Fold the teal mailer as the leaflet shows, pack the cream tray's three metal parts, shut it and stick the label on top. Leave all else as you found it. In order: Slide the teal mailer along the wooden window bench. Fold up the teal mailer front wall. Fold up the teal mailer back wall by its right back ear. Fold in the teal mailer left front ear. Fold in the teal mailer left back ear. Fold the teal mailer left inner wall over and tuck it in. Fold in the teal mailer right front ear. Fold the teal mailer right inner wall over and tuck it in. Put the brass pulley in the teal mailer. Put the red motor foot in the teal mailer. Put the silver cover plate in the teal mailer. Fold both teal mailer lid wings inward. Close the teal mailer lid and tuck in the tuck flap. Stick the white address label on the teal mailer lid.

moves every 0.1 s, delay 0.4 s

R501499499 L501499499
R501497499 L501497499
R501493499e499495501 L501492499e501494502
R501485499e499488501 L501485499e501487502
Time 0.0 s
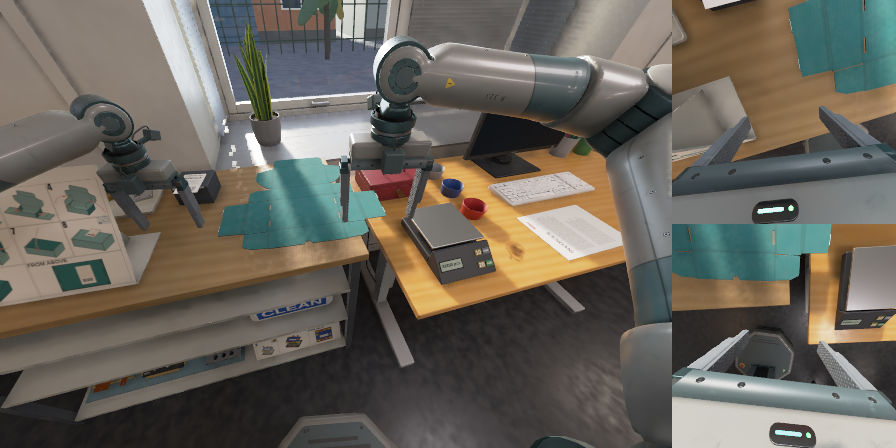C544 R520587344500600500600500506128e603530330 L393609359500600500600500506128e348553287 E496544

R501477499e499479501 L501477499e502478502
R501471499e499474500 L501470499e502473502
R501469499e499473500 L501468499e502473503
R501470499e499474500 L501469499e502474503
R501471499e499475501 L501471499e502475503
R501472499e499474501 L501471499e502474502
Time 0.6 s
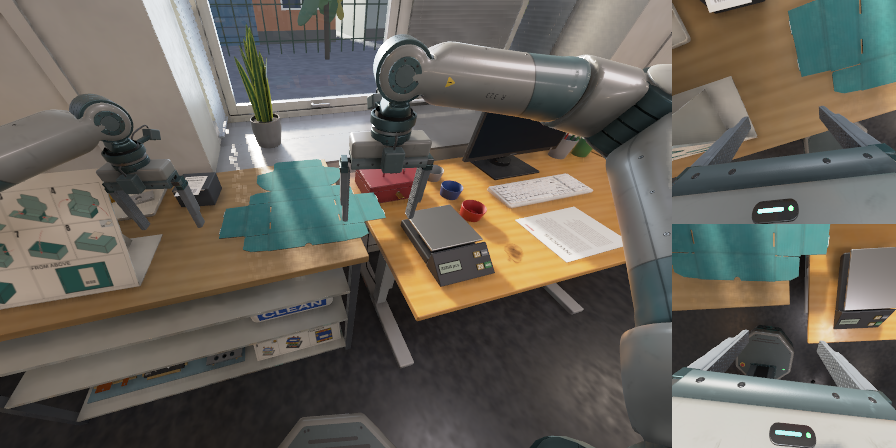C544 R520587344500600500600500506128e603529330 L393609359500600500600500506128e348551287 E496544

R501472499e499474501 L501471499e501473502
R501472499e499474501 L501471499e501473502
R501472499e499474501 L501471499e501473502
R501471499e499473501 L501470499e502472502
R501470499e499472501 L501470499e502472502
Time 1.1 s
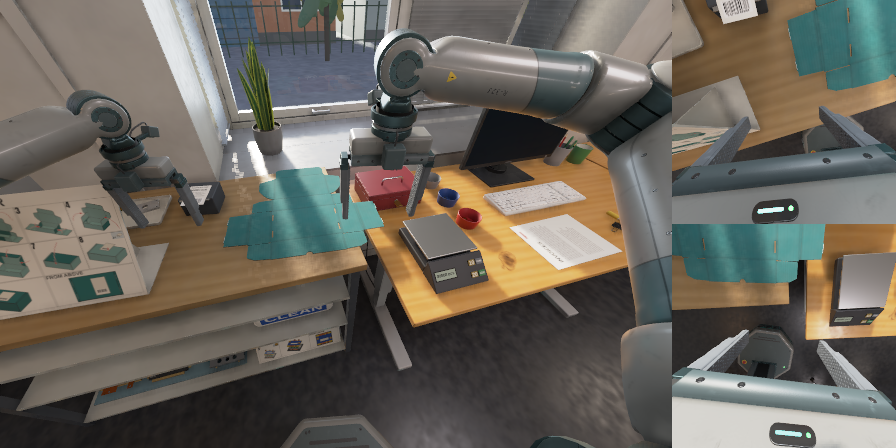C544 R520586344500600500600500506128e603528330 L393607359500600500600500506128e348551287 E496544

R501470498e499472501 L501470499e502471502
R501470498e499472501 L501470499e502471502
R501471498e500473501 L501471499e501472502
R501475499e500474501 L501475499e501473502
R501482499e500481501 L501481499e501479502
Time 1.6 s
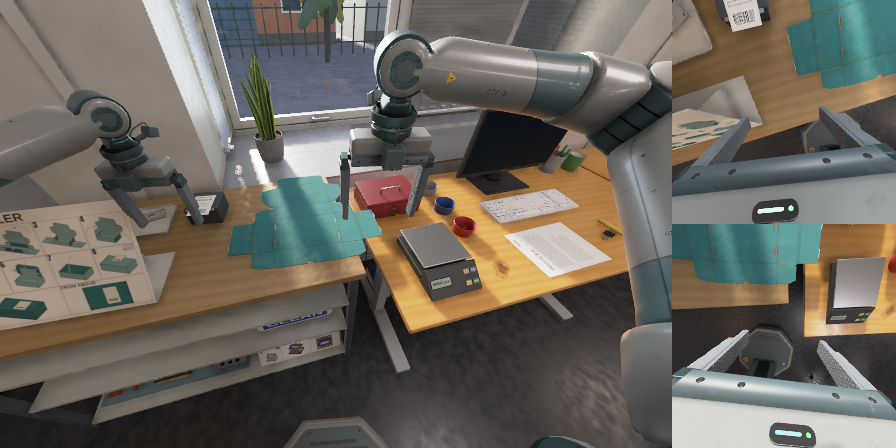C544 R520586344500600500600500506128e603528330 L393607359500600500600500506128e348551287 E496544

R501490499
hold
L501497499
hold
R501498499
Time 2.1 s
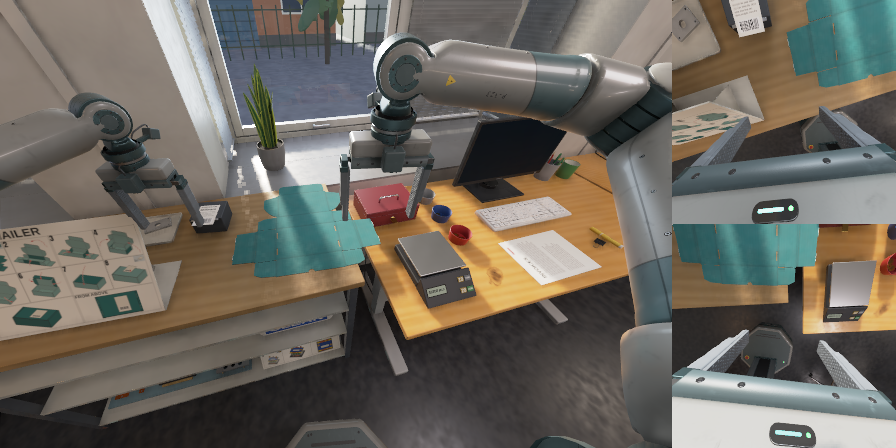C543 R520587344500600500600500506128e603530330 L393609359500600500600500506128e348552287 E496544

hold
hold
B503497505
B512490517
B524482532
B535474546
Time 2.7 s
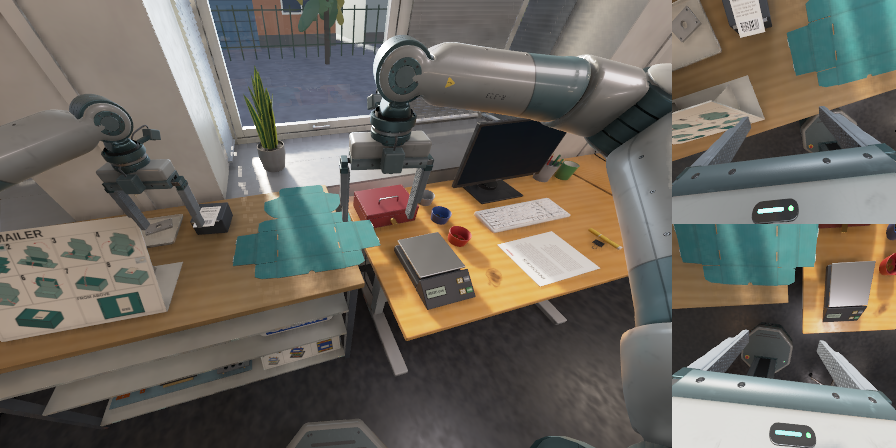C544 R520587344500600500600500506128e603530330 L393609359500600500600500506128e348552287 E496544

B542468556
B547465562
B547466563
B543468559
B536473550
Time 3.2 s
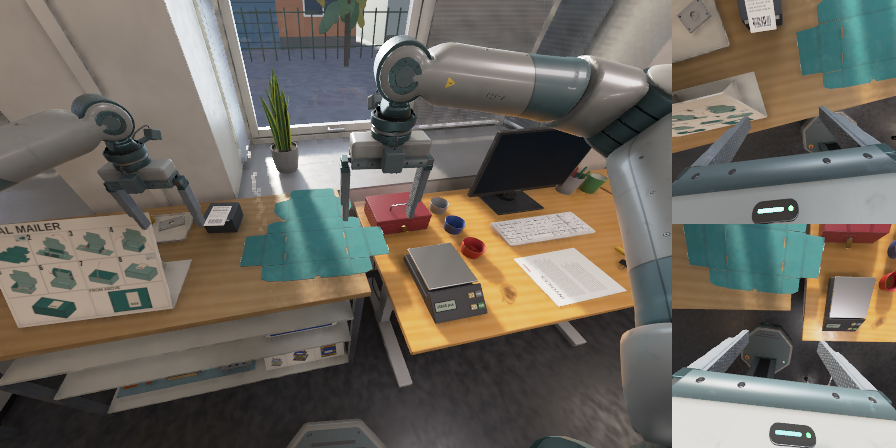C543 R521587345500600500600500506128e603531336 L394609360500600500600500506128e349553288 E496544

B528480538
B516488522
hold
hold
hold
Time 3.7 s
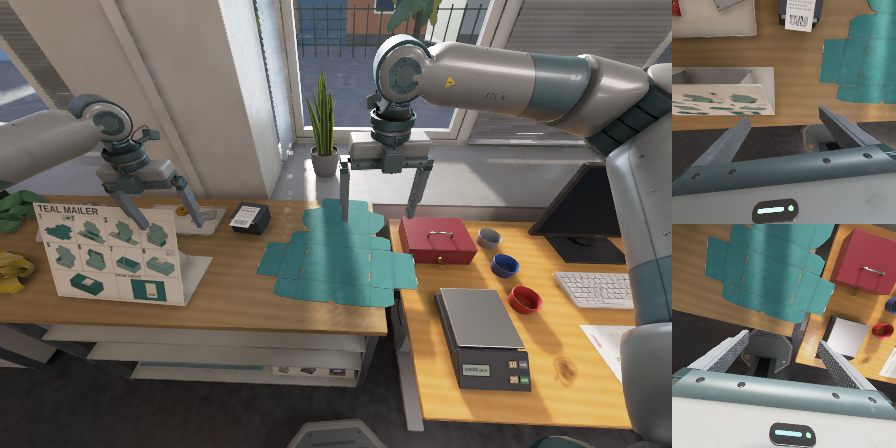C544 R520587343500600499600500506128e602530331 L393609358500600500600500506128e347552285 E496544

hold
hold
hold
hold
hold
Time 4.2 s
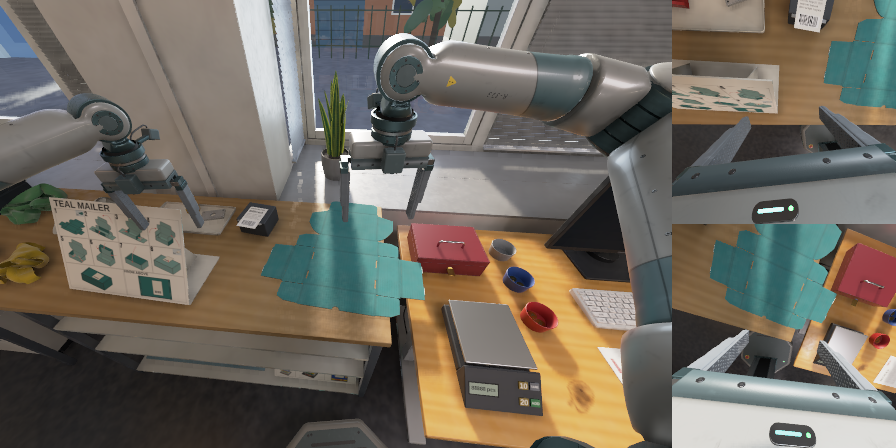C543 R520587343500600500600500506128e604530331 L393608359500600500600500506128e348552287 E496544

hold
hold
hold
hold
hold
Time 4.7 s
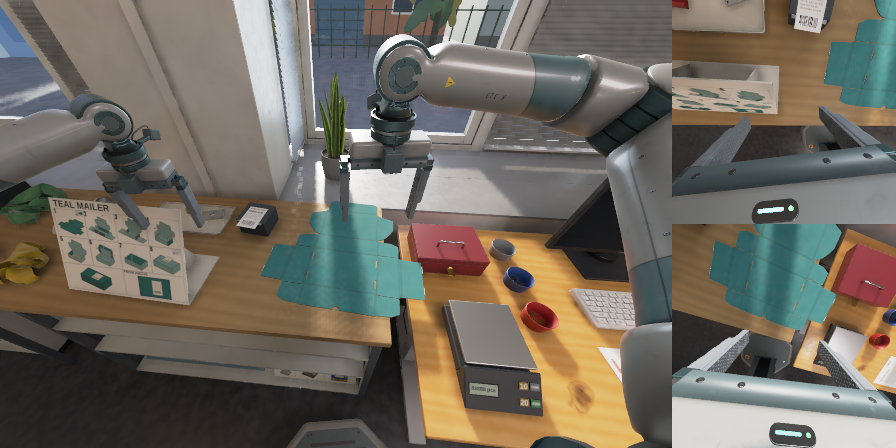C544 R520587343500600500600500506128e603530330 L393609358500600500600500506128e348552286 E496544

hold
E494510
E485526
E478537
E481531
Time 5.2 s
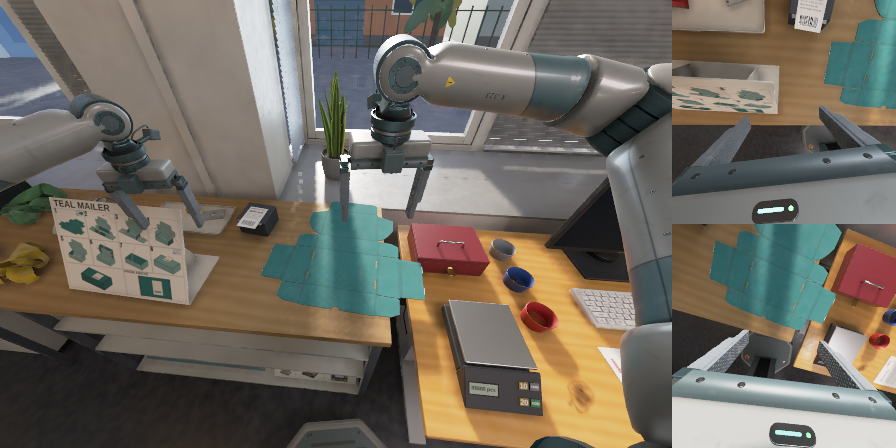C544 R520587344500600500600500506128e603530330 L393609359500600500600500506128e348552287 E496544

hold
hold
hold
hold
hold
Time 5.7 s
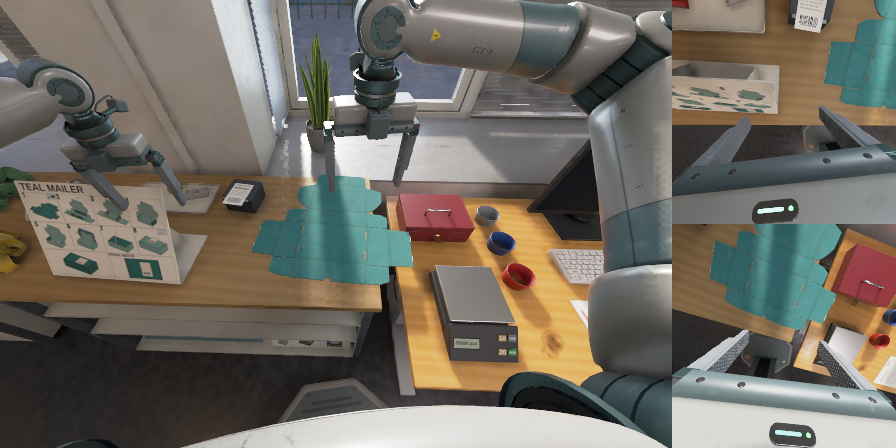C551 R511584346500600500599500514128e595527339 L383606351500600500599500514128e344550276 E492551

hold
L511502495502507499489
L521506491504514498477
L530509488505519497500
L533510486505521497489
L534511486505522497500
L535512486506523497488
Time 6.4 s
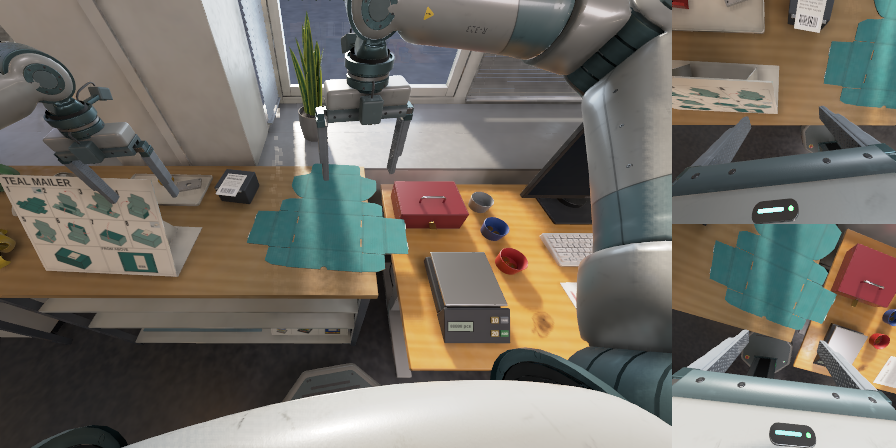C552 R510584347500600500599500515128e594527340 L383606350501600501599499512107e343550274 E491552

L535511486506523496500
L535511486506523496489
L535511485506523496500
L535512485506523497491
L535513485505523497500e500507500
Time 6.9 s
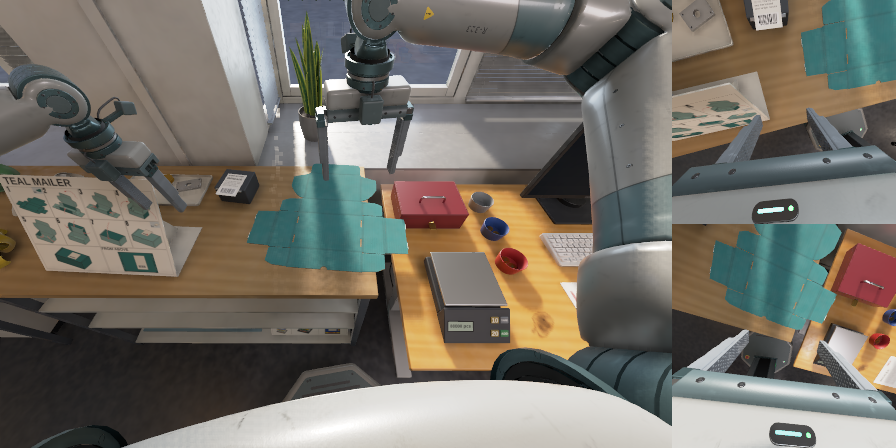C552 R510584347500600500599500515128e594527340 L396611345506600508598496481082e342553271 E491552

L536514486505523497492
L536515486505523496500
L537517485506523496494
L537518485506523496500
L538518485506523496495
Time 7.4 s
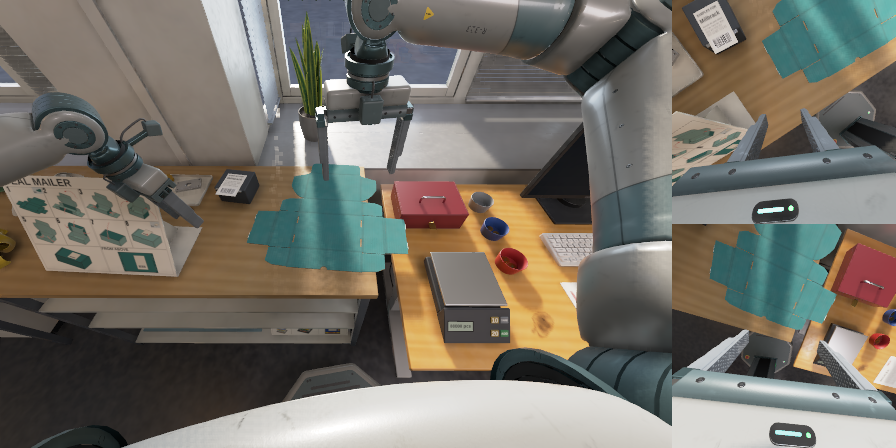C552 R510585347500600500599500515128e594527340 L410617339513598513587494450054e342557271 E491552

L539519484506523496500
L539520484506523497500
L539522484506523497500
L540524484506523497497e509516514
L540526484506523496500
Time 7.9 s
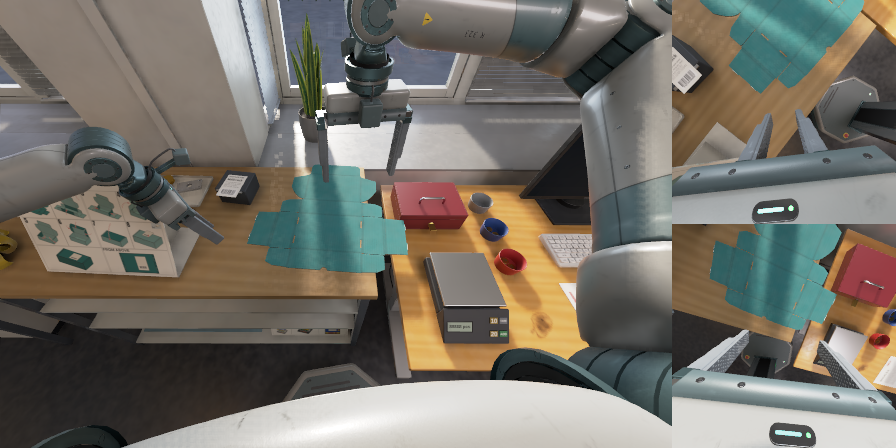C552 R510585347500600500599500515128e594528340 L426626333524596515563496423043e343563272 E491552

L541527483505523496500
L541527483505522496500
L542528483505522497500
L542529483506523497500
L541529483506523497500
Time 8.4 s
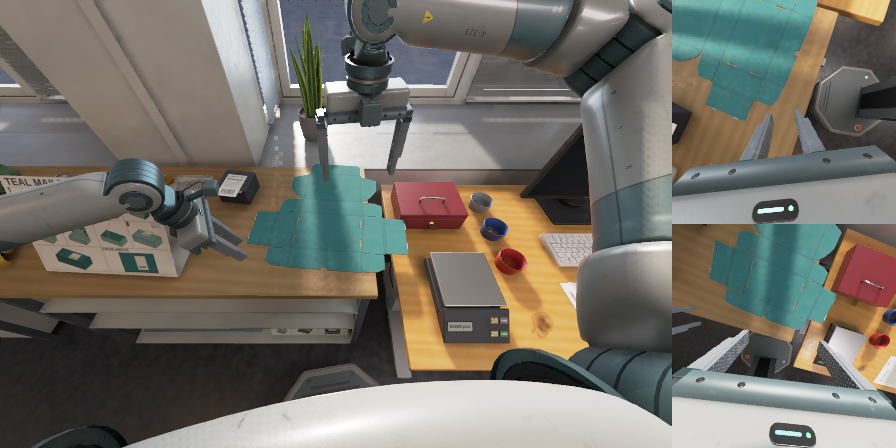C552 R510584347500600500599500515128e594527340 L442635327533594513535501406040e346569277 E491552

L540527484506522496500
L536524485505519497500
L525517489504513498500
L514509493502507499500
L506503497501503499500
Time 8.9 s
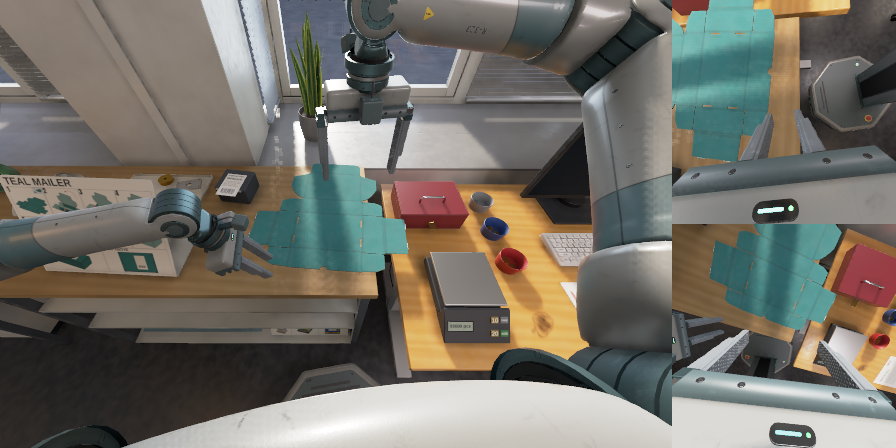C552 R510584347500600500599500515128e594527340 L457646321539592509507507400040e353579284 E491552

L502500498
hold
hold
hold
R500500497499501501500
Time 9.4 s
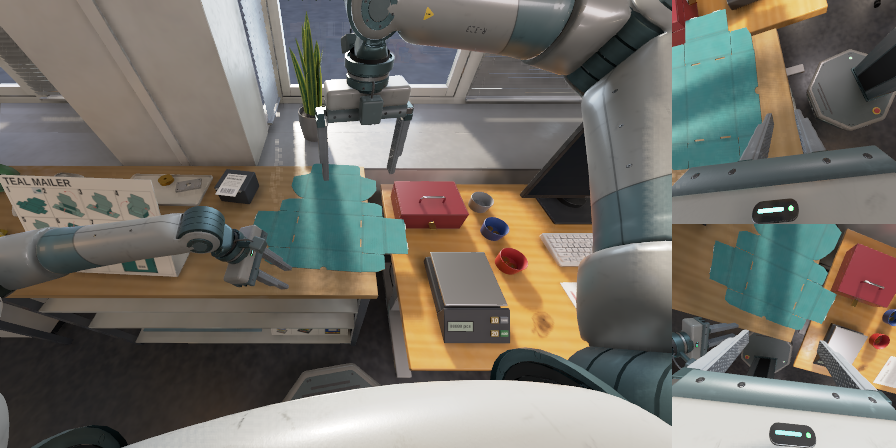C552 R510584347500600500599500515128e594527340 L465651318543590506493511401040e356584286 E491552

R498500495498502501500
R496501491496503503500
R494501487494505504500e502503500
R493502483492507505500e504502499
R491501479490509506500e504503499
R488501475488511507500e505504499
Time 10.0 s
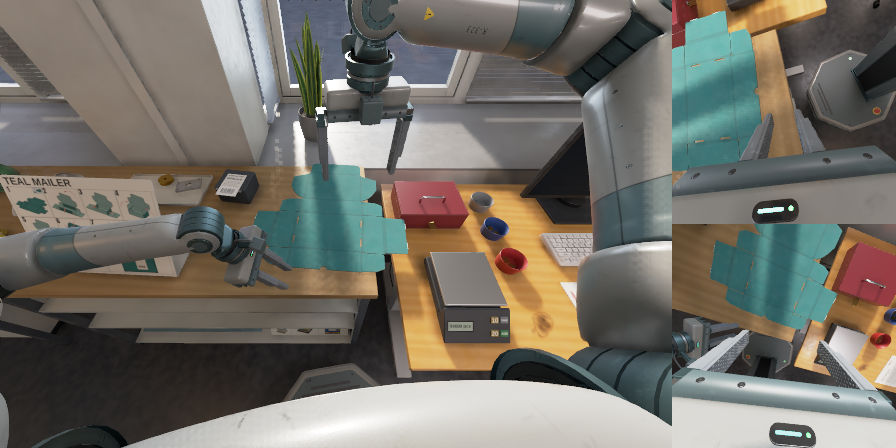C552 R509584346499600498599501514128e594528340 L465651318543590506493511401040e356584286 E491552

R485499472485513508500e506506499
R483497469483515508500e507507499
R480494466480517509500e507505498
R478491464478519509500e509507498
R476486463475522509500e511507497
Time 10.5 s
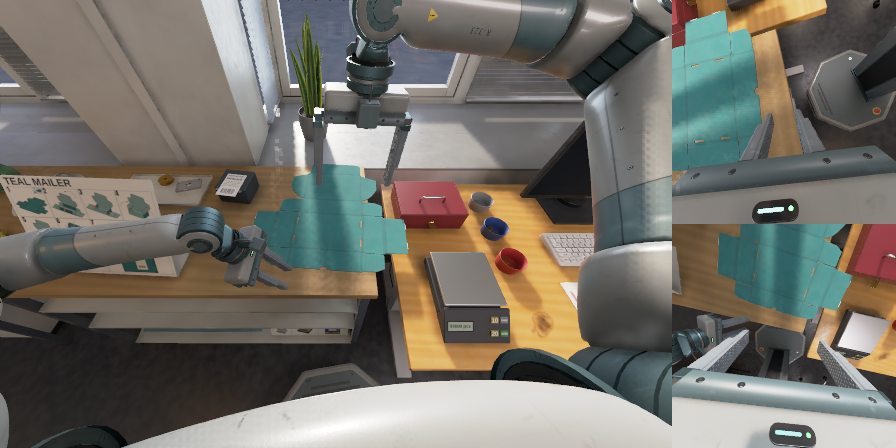C552 R506585339491599486600510502128e596529340 L465651318543590506493511401040e356584286 E491552

R474481463472524509500e511509497
R472475465469526508500e511510497
R471469468466528507500e511511497
R470463473463530506500e513511496
R469458479460532504500e513511496
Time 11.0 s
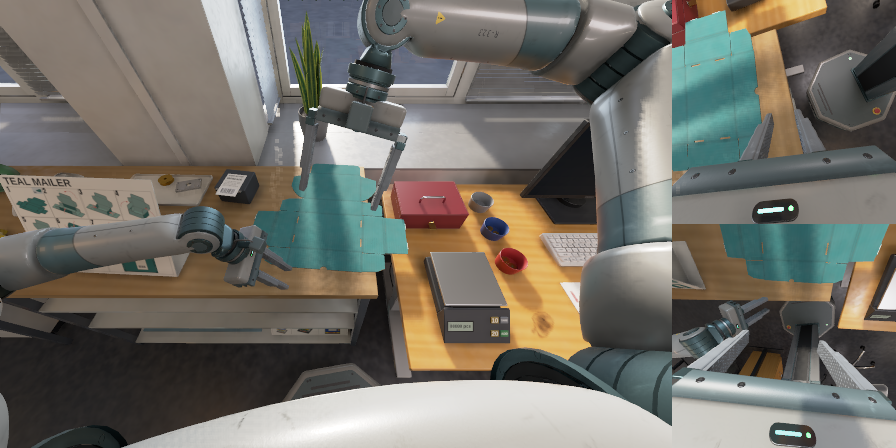C552 R497582325473589463594517472128e600530339 L465651318543590506493511401040e356584286 E491552

R468454487457533503500e515511495
R468450497454534502500e514512495
R469448508450535500500e516512494
R472448520447536499500e517513493
R475450532444536498500e516513493
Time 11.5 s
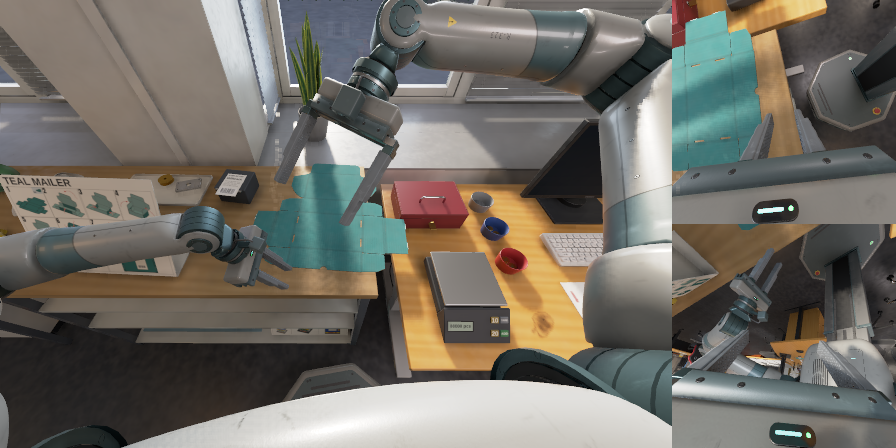C552 R485569314446562443573500431128e605533337 L465651318543590506493511401040e356584286 E491552

R479454545441536497500e518513492
R484462558438536496500e517514492
R489471570436536496500e516514492
R496483581434536496500e515514492
R503498590433537496500e515515492
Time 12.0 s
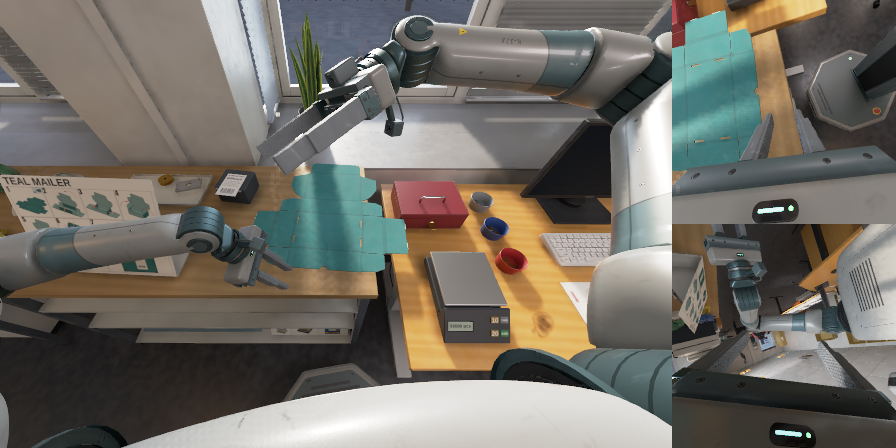C552 R472548320417521448533443425128e611537334 L465651318543590506493511401040e356584286 E491552

R510515595434538497500e513516493
R517530595438538497500
R523544590444538496500
R529555583450537494500
R533562573456536493500
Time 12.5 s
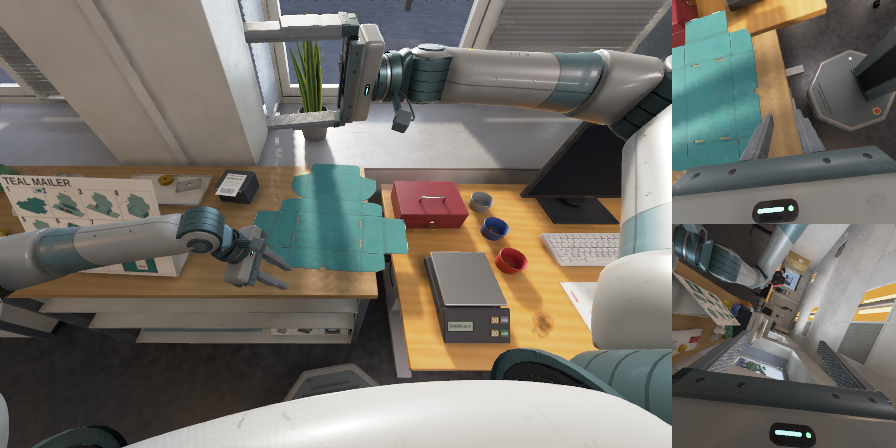C552 R469540351401496490505400493128e618542330 L465651318543590506493510401040e356584286 E491552

R538567564460535491500
R542570554464533490500e498516502
R546572543467532488500e498514502
R549573532469530487500e497515503
R552573522471529486500e496513503
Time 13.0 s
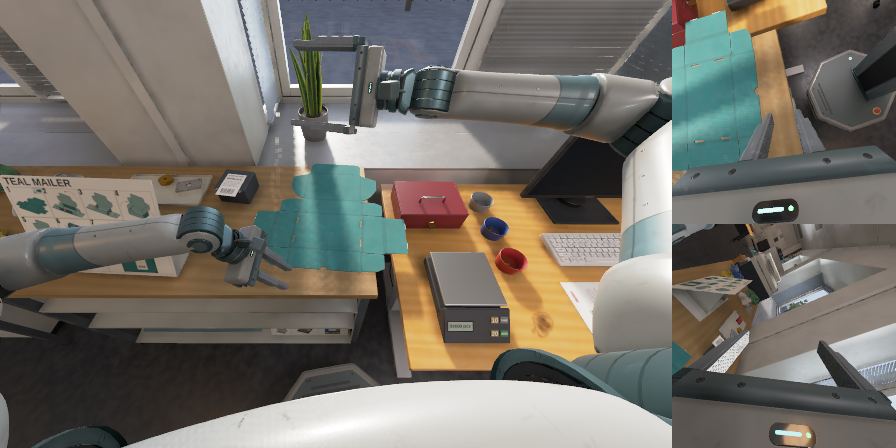C552 R479560386409514539514421560128e620548329 L465651318543590506493511401040e356584286 E491552

R554571513471528485500e494514504
R554569503472528485500e494515504
R553565495472527485500e493513505
R550562488471527486500e489515507
R546557483471527487500e486514509
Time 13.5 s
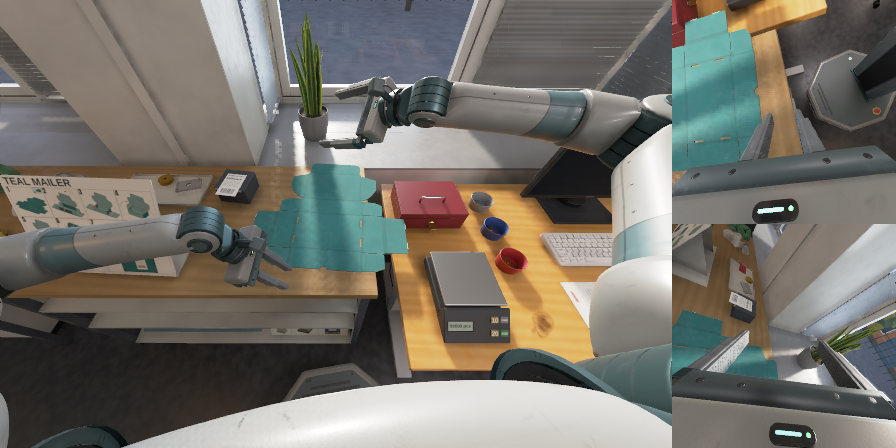C552 R498589402436550558535451580128e620554329 L465651318543590506493510401040e356583286 E491552

R538553479470529489500e481515512
R527549478471532491500e473517516
R513542479472534494500e464518520
R499535482475534496500e457519522
R487528485479532498500
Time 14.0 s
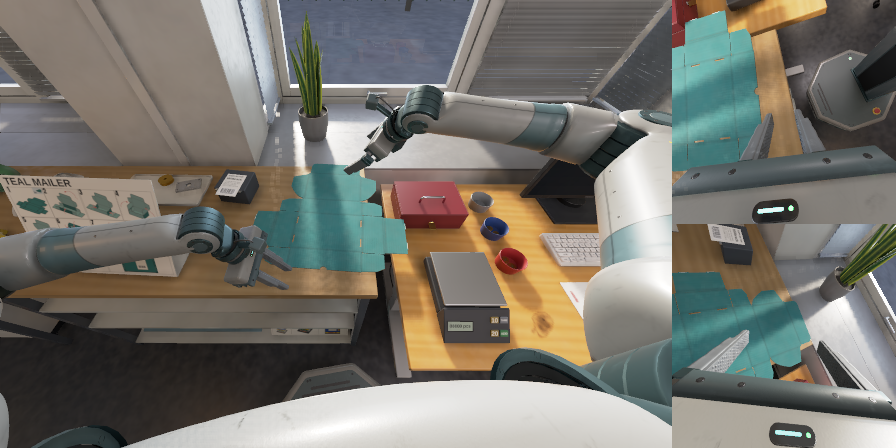C552 R519615399469581549558475577128e616560332 L465651318543590506493511401040e356584286 E491552

R479522488483530499500
R475518490486527500500
R473514491488525500500
R473512491489523501500
R474510491491521500500
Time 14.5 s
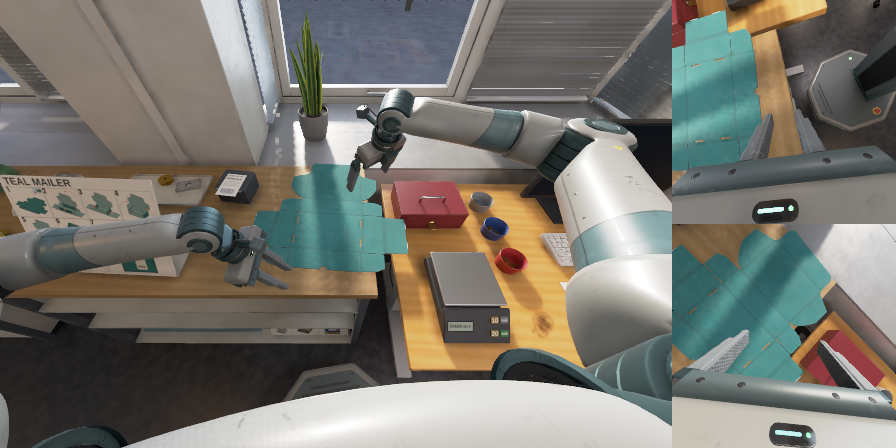C552 R522631392492597525587494549128e602567339 L465651318543590506493511401040e356584286 E491552

R475509491492519500500
R478508492493517500500
R480506492494515500500
R483505492495513500500
R485504493496511500500
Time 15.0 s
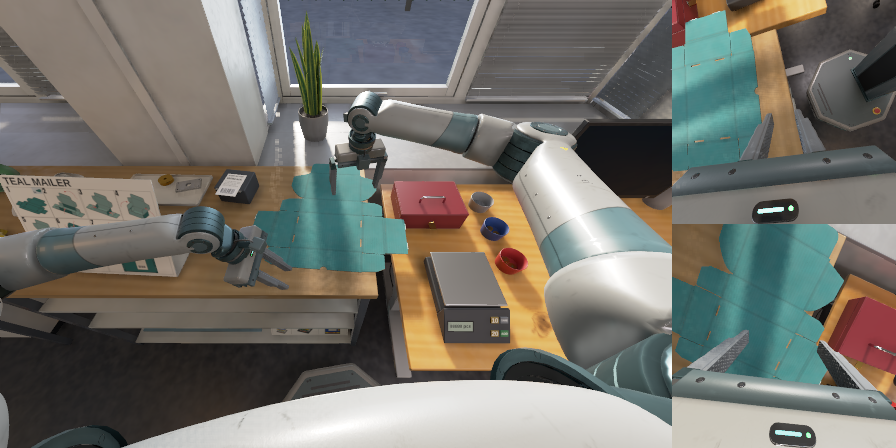C552 R511637389498599510599500517128e587571344 L465651318543590506493511401040e356584286 E491552

R489503494496509500500
R492502495497506500500
R495501496498504500500
hold
hold
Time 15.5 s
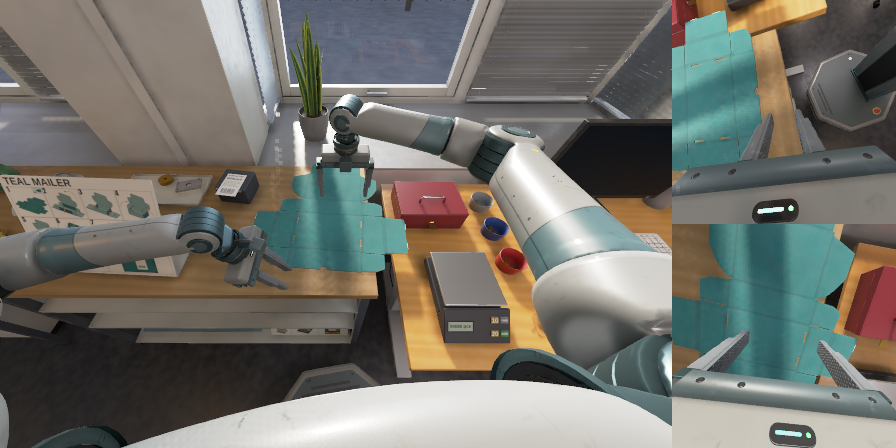C552 R503640386500600502600500497128e579573346 L465651318543590506493511401040e356584286 E491552

R500499499
hold
hold
hold
hold
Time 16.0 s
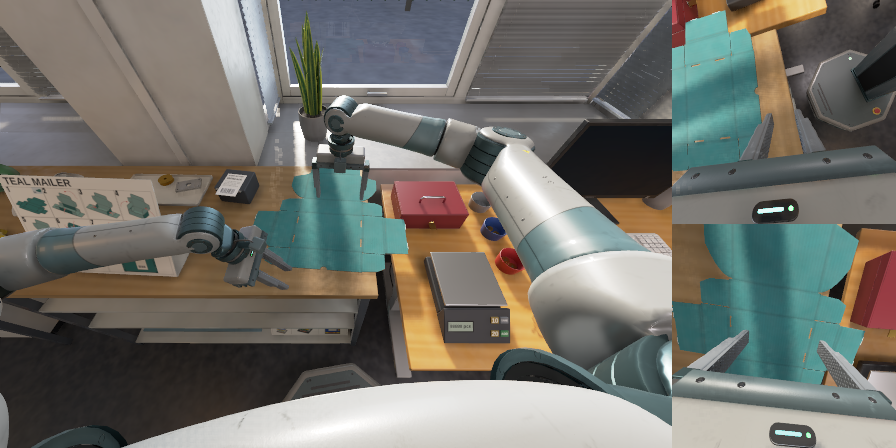C552 R501641385500600500600500493128e577574346 L465651318543590506493511401040e356584286 E491552

R501498498
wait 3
R499510496500500500471 L501502497502500500500
R497521493500500500460 L502504494504500500500
R495531491500500499460 L503507491507500500500
R493534490500500500460 L504508490508500499500
R493535490500500500460 L504509490509500499500
R493536489501501500460 L505509490509500499500
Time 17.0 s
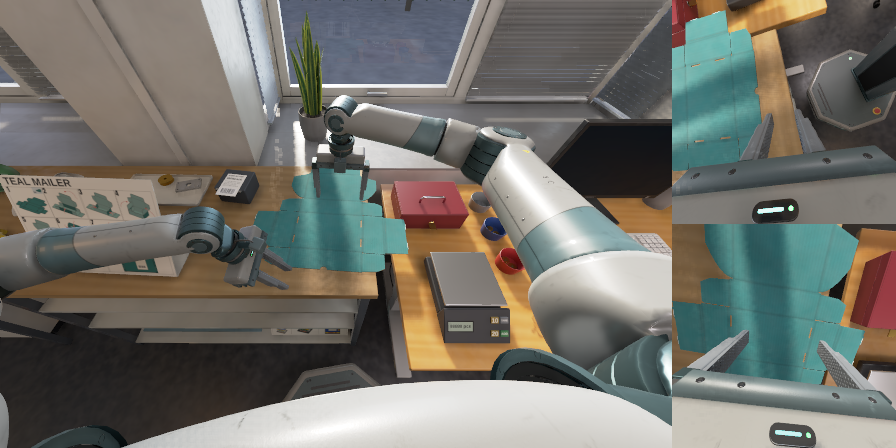C552 R501642385500600500600500493105e577575346 L465652318543590507493511401040e356584285 E491552

R494536489501501500469 L505509489509500499500
R494535490501500500488 L505509489509500500500
R496530492500500500500 L505509489509500500500
R497524495 L504509489509500499500
R499519497 L504509489509500499500e499514487
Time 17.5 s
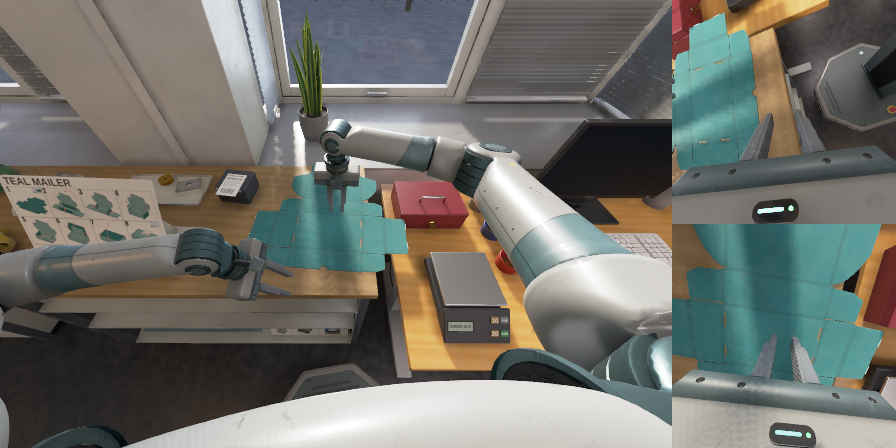C552 R498656381500600500600500492008e575584344 L466655314544588517493523403040e355590281 E491552

R500516498 L504509489509500499500e499515486
R500515498 L505509489509500499500
R501514497 L505509489509500499500
R501510488e502504498 L505509489509500500500
R501505478 L505509489509500500500
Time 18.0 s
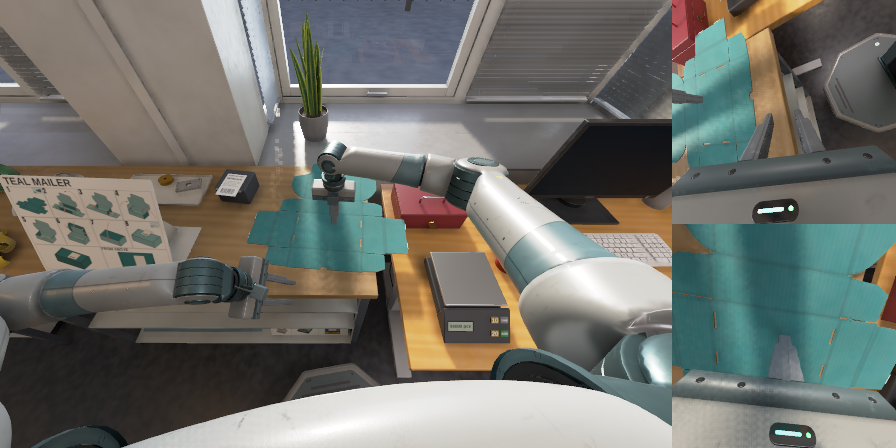C552 R497668379501600500600499492000e573590342 L468660310545585529493536407040e355597275 E491552

R502502468 L505509489509500499500
R502502463 L505509489509500499500
R502502461 L505509489509500499500
R501502461 L505508489509500499500
R501502461 L504509489509500499500
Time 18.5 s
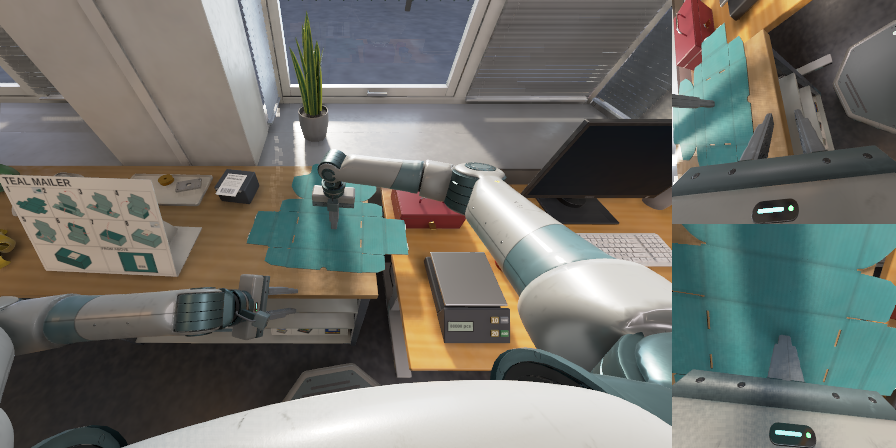C552 R497671375500600500600500492000e574591341 L469663306545581538493546411040e356605268 E491552

R501502461 L504509489509500500500
R502502461 L504510489509500500500
R502502461e506506496 L504509490509500500500
R502502461 L504509490509500499500
R501502461 L504508490509500499500
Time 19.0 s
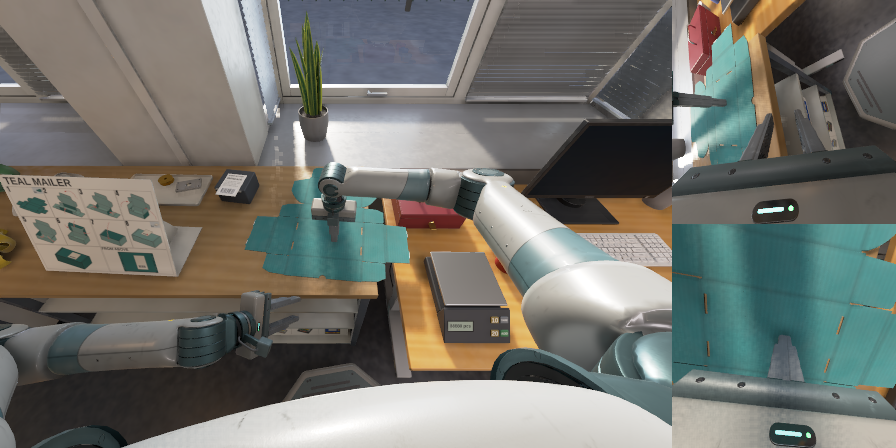C552 R497671361500600501600500492000e579594339 L471667302546574548494557418040e356613259 E491552

R501502461 L504508490509500499500
R501502461 L504507491508500500500
R501502461 L503505493
R501502464
R501502472
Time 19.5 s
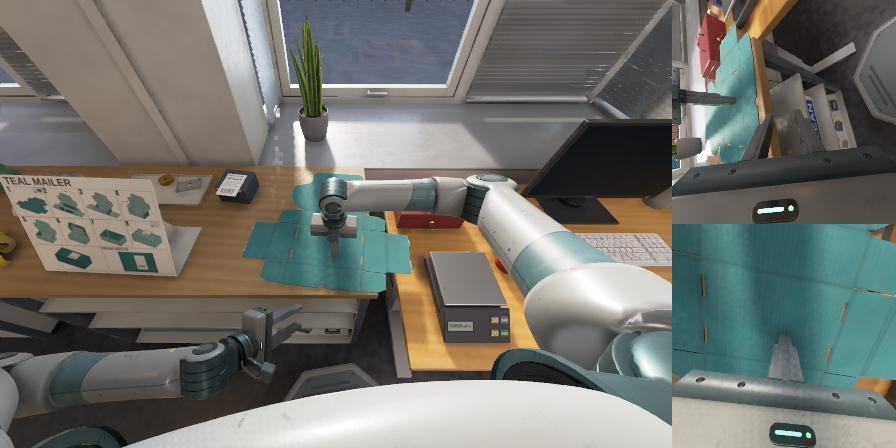C552 R497671347500600501600500492000e581597338 L473671299547568557494567426040e357619250 E491552

hold
hold
hold
R501502498
hold
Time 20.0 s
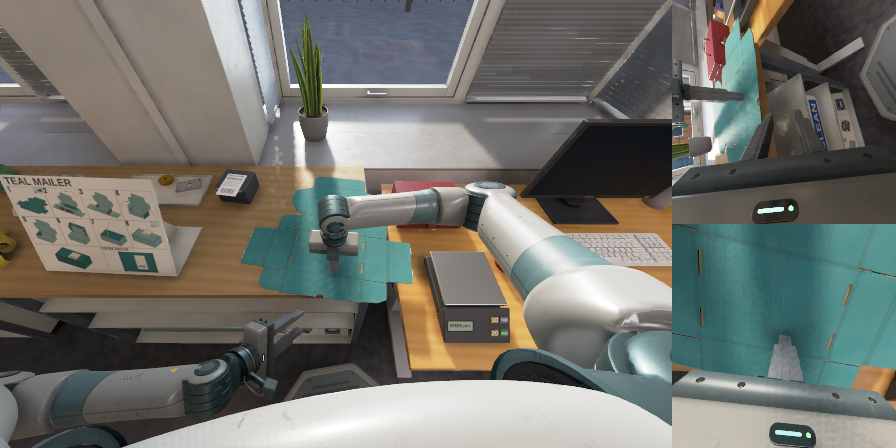C552 R497671333500600500600500492000e582600336 L473673297547564560494571429040e358621246 E491552

hold
hold
L501499499
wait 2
R501502490 L499499504500502500500
R501502482e499503499 L497499509500503500500
R501502474 L495500513500504500500
R501502470 L495500513500504500500
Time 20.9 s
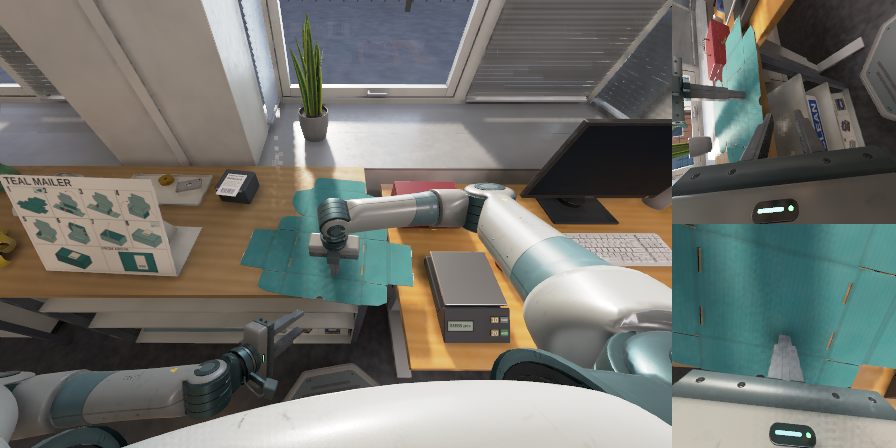C552 R497671333500600500600500492000e582600336 L473673297547564560494571429040e358621246 E491552

R501502468 L497500510
R501502470
R501502478 L500499502
R501502486
hold
